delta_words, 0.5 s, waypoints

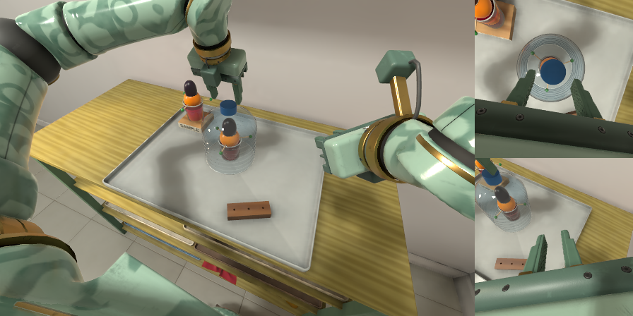R 164 229 252, -3 62 78, 94 -24 23, 24. L -28 252 439, 12 94 31, 92 1 -39, 57. Base. Head 26 48. Camera 491, 0 74 67, 100 0 0

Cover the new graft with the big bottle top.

R right 0 tipaway 0 L left 16 up 43 near 36 tipaway 0
